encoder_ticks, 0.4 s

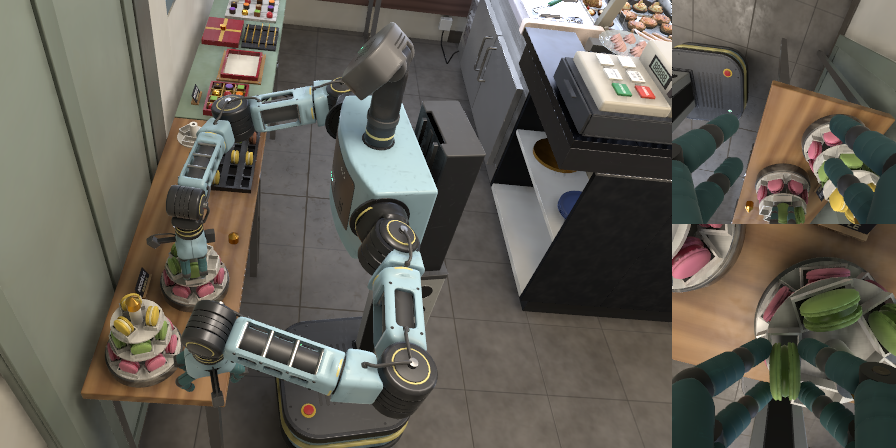R joints 78 8 -85 83 -102 92 -22, 450 40 126, -1 0 -100, 12 -99 0, 17, tips 19 -16 131, 19 17 131, -19 17 131, -19 -16 131. L joints 108 86 -99 109 -76 93 30, 411 374 241, 2 -21 -98, 99 11 0, 63, tips 19 40 131, 19 -40 131, -19 -40 131, -19 40 131. Torso joints 691. Base. Camera 378 896 1203, -19 -66 -73, -98 16 11
2932,2139,1084,2995,883,3096,1792,17,19,-16,131,19,17,131,-19,17,131,-19,-16,131,3281,3029,925,3286,1189,3102,2393,63,19,40,131,19,-40,131,-19,-40,131,-19,40,131,691,0,0,2048

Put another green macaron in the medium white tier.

2921,2139,1074,2989,873,3081,1789,2,19,-13,130,19,12,130,-19,13,130,-19,-11,130,3281,3029,925,3287,1189,3102,2393,63,19,40,131,19,-40,131,-19,-40,131,-19,40,131,691,0,0,2048
